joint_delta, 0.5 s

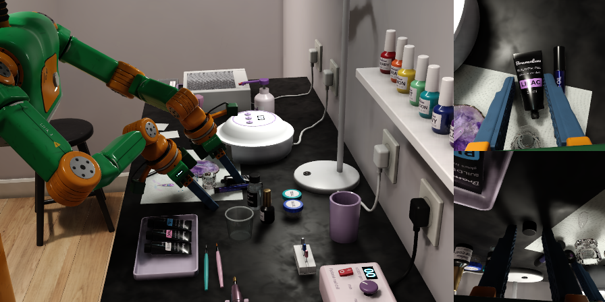R joints 41 27 -69 104 -158 69 -131, 431 -34 766, 54 22 -81, -36 93 2, 32. L joints 53 8 -67 69 22 -80 -109, 499 71 766, 49 13 -86, 26 -97 0, 36. Torso joints 741. Camera 441 -1157 1391, 3 91 -41, 100 -5 -4

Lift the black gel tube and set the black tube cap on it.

R503498500502501506500494 L502503501509503492500494
